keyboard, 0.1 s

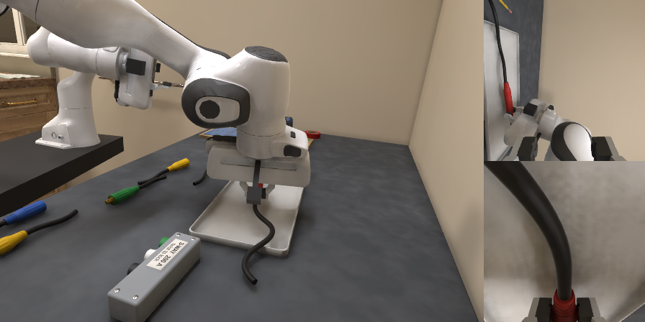R 46 273 604, 3 97 25, -99 0 11, 21. L -177 59 804, 99 15 -7, 15 -99 3, 46. Camera 307, 2 32 95, 100 -5 0

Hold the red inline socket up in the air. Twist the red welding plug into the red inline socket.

R> f3 x21
